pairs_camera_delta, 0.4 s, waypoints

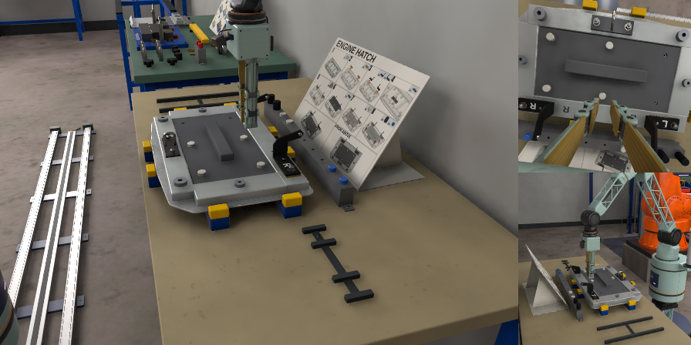R -27 -147 1181, 0 87 49, -28 -47 84, 29. Camera 558, 0 -88 -48

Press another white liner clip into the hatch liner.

position x=+104 y=-41 z=+99 rotation rx=-0.1 ry=-0.1 rz=+0.2 grip=+3
